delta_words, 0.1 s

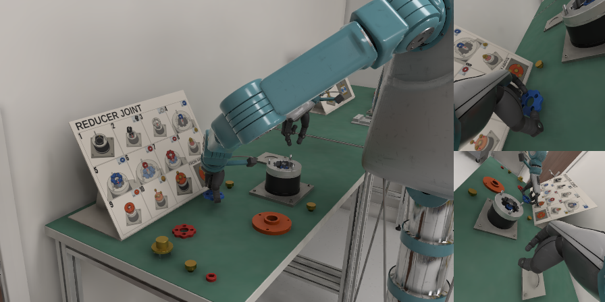R 227 485 1375, 0 100 0, -88 0 -47, 10, tips 16 29 124, 15 65 126, 7 43 74. L -22 559 1117, -1 100 2, 23 2 -97, 30, tips 16 -16 107, 16 -78 108, 6 -45 64. Base. Camera 589, 1 36 93, 100 -3 0

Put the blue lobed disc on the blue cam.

R right 0 open 1t500499500i500501499m500500500 L right 5 up 3 away 3 tipaway 0 close 15t500495500i500505499m500500500
